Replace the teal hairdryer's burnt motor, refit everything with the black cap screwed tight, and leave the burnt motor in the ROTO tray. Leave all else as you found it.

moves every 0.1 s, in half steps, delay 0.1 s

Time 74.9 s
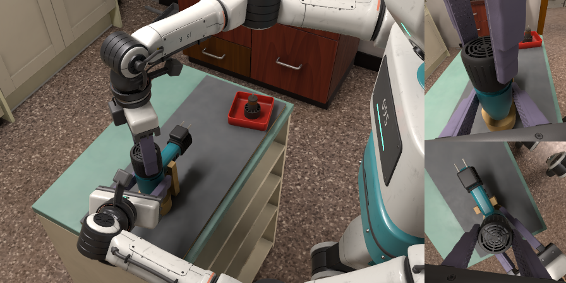C548 R461691408500600500540500408059e518631456 L462709411520552583597500476059e516682325

R500504500500522502500
R498504500500546500500
R498504500500574500500
R500504500500594500500
R500504500498604501500
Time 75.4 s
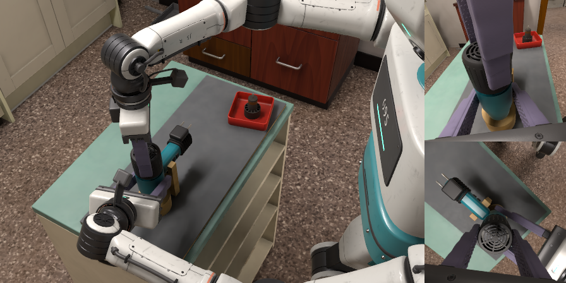C548 R461691408500600500499500400059e518631456 L462709411520552583597500476059e516682325

R500504500498606501500
R498504500500608500500
R499504498500608500500
R499504498500606502500
R500504500500606502500
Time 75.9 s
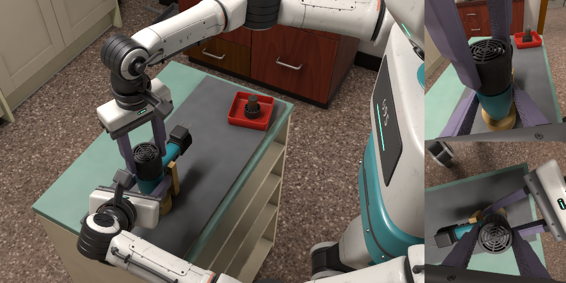C548 R461691408500600500415500447059e518631456 L462709411520552583597500476059e516682325

R498504500500606502500
R498504500500606502500
R498504500500608502500
R498504500500608502500
R498504500500606502500
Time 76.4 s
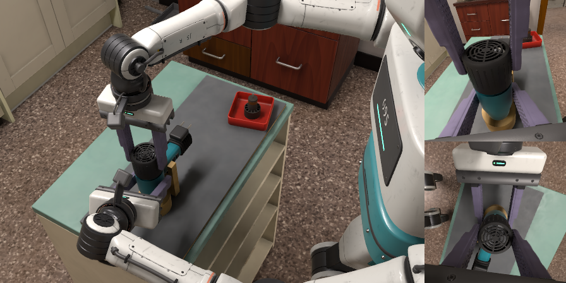C548 R461692408500600500409500542059e518631457 L462709411520552583597500476059e516682325

R498504500500606502500
R498504500500608502500
R498504500500608502500
R498504500500606500500
R498504500500606500500
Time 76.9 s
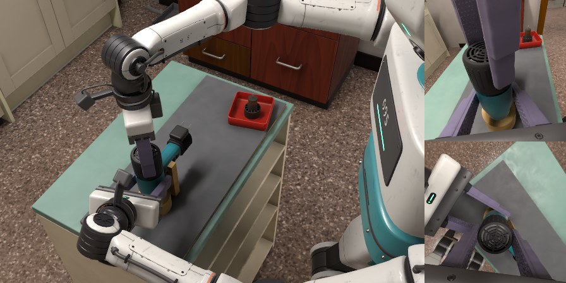C548 R461692408500600500487500599059e518631457 L462709411520552583597500476059e516682325

R498504500500608502500
R498504500500608500500
R498504500500606500500
R498504500500606500500
R498504500500606500500
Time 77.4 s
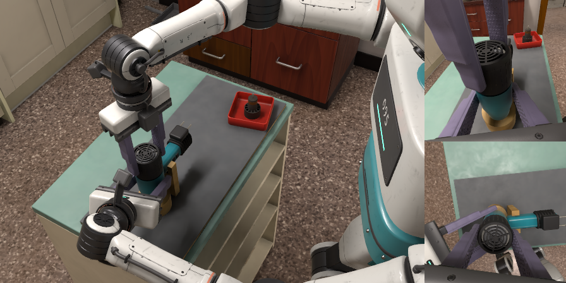C548 R461692408500600500569500572059e518631457 L462709411520552583597500476059e516682325

R498504500500606500500
R498504500500608500500
R498504500500604500500
R498504500500584500500
R500504500500562500500
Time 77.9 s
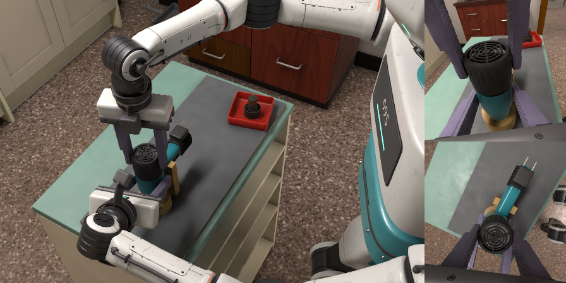C548 R461692408500600500597500474059e518631457 L462709411520552583597500476059e516682325

R500502500500534500500
hold
hold
R500504500500500500514
hold
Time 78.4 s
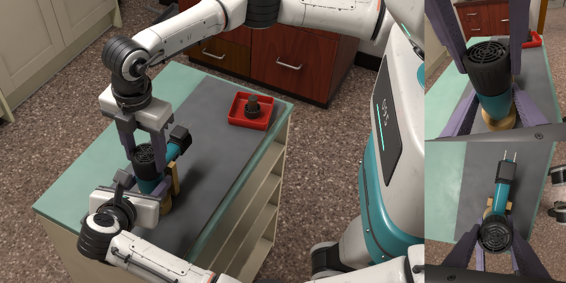C548 R461692408500600500589500455059e518631457 L462709411520552583597500476059e516682325

hold
R498502500
R498498500500498502500
R500498500500478500500
R500500500500454500500
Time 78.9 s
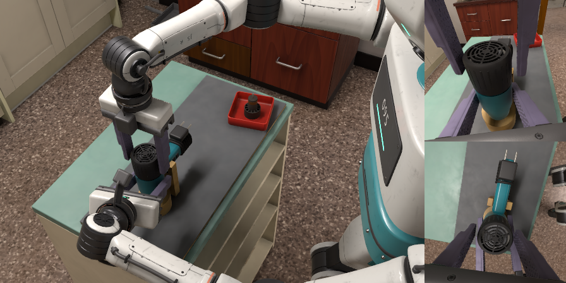C548 R461692408499600500590501457073e518631457 L462709411520552583597500476059e516682325

R498500500500426500500
R500500500500404500500
R500500500500394500500
R500500500500392500500
R500500500500392500500
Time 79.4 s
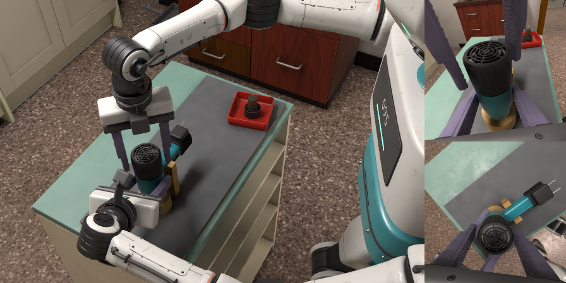C548 R461692408500600500593500536073e518631457 L462709411520552583597500476059e516682325

R500500500500392500500
R500500500500392500500
R500500500502392500500
R500500500501392502500
R498500500500392500500
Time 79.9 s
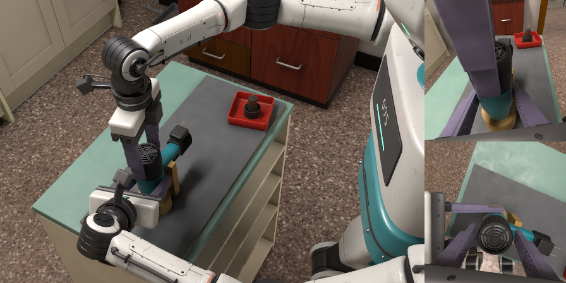C548 R461692408500600500517500598073e518632457 L462709411520552583597500476059e516682325

R498500500500394500500
R500500498500394500500
R500500500500392500500
R500500502500392500500
R500500500500392500500
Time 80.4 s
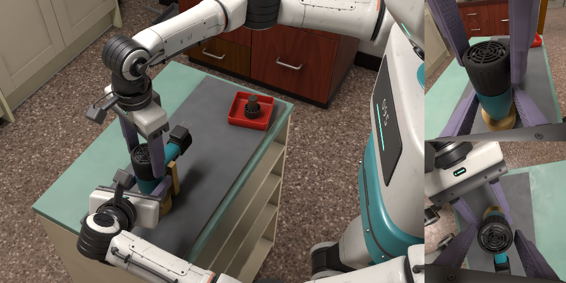C548 R461692408500600500425500566073e518632457 L462709411520552583597500476059e516682325

R500500500500392500500
R500500500502392500500
R500500500502396500500
R500500500500416500500
R498500500500440500500
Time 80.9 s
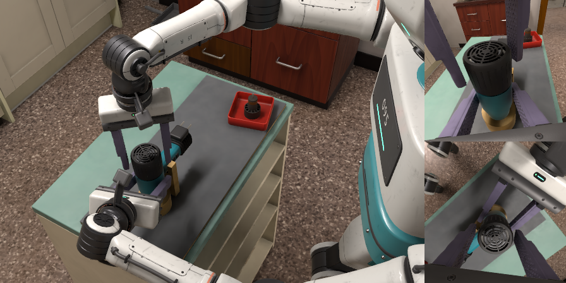C548 R461692408499600500404499474073e518632457 L462709411520552583597500476059e516682325

R498500500500468500500
hold
R500500500
R500500500500500500492
hold
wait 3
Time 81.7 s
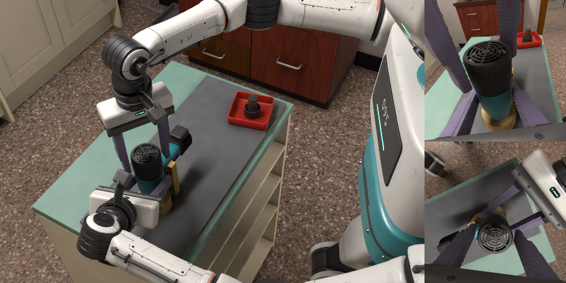C548 R461692408499600500411499454073e518632457 L462709411520552583597500476059e516682325

R500502500500500500492
hold
R498502500500500500492
hold
R500502500500500500492
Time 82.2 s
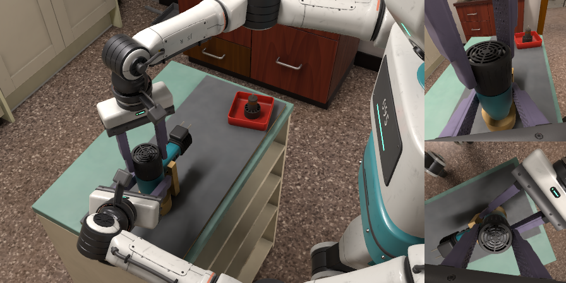C548 R461692408500600500411499454060e518632457 L462709411520552583597500476059e516682325

R500502500500504500500
R500502500500522500500
R498502500500546500500
R498502500500576500500
R500502500500598500500
R500502500500606500500
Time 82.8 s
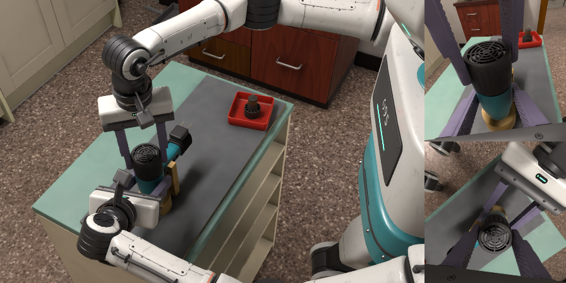C548 R461692408499600500401499487060e518632457 L462709411520552583597500476059e516682325

R498502500498606500500
R498502500498608500500
R498502500498608500500
R498502500498608500500
R498502500498608500500
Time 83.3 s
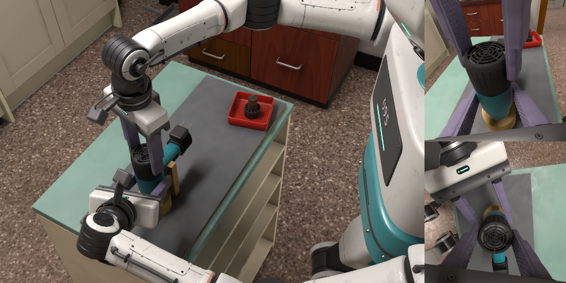C548 R461692408500600500437500577060e518632457 L462709411520552583597500476059e516682325

R498502500500608502500
R499502498500608502500
R498502500498608501500e499494504
R498502500498608501500
R498502500498608501500
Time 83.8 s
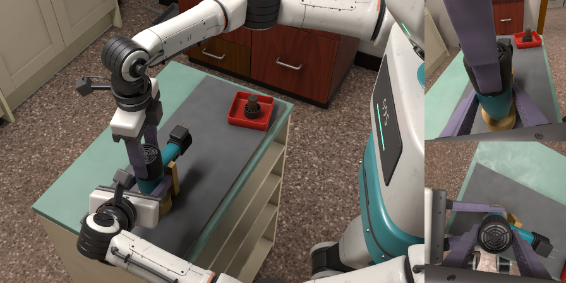C548 R461692408500600500533500594060e518631456 L462709411520552583597500476059e516682325

R498502500500608502500
R498502500500608502500
R498500500500606502500
R498500500500606502500
R498500500500604502500
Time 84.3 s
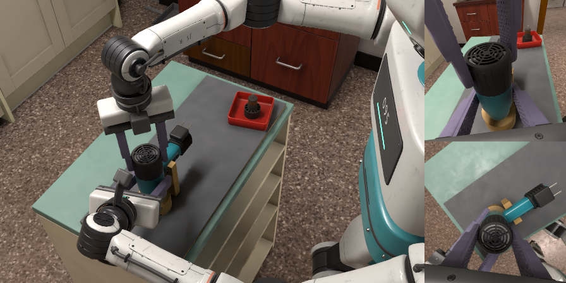C548 R461692408500600500598500521060e518631457 L462709411520552583597500476059e516681325

R498500500500586502500
R498500500500564502500
R498500501500536500500
R499500504500518500500
hold
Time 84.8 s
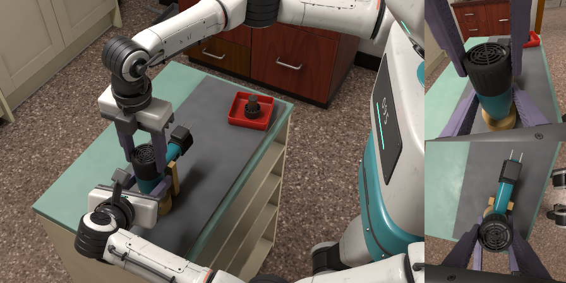C548 R461692408500600499591500459060e518630457 L462709411522552582597500474059e515680326

hold
R501500502502510500526 L500502498500494498530
hold
hold
hold
R500500502500510500500
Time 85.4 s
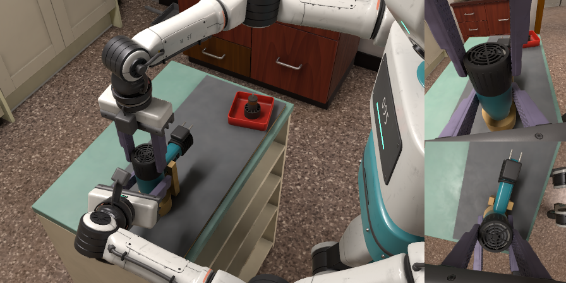C548 R461692408500600500591500458068e518630457 L462709411522552583597500474059e515680326

hold
R500500500 L498498500
R500492498 L497496495
R500480500 L495490486
R501462502 L492482473
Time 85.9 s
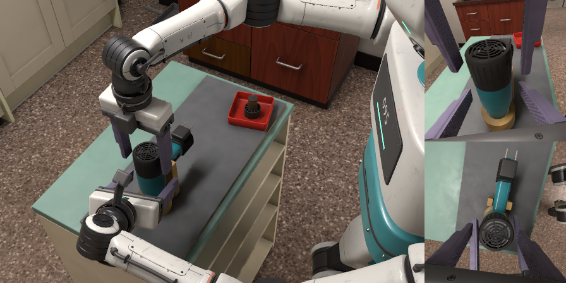C548 R461692408500600500589500454086e518630457 L462709411521552583597499476089e516681325

R506450508 L491474461
R520446521 L488466448
R530450536 L485464443
R538466548 L488468448
R539480551 L490472456
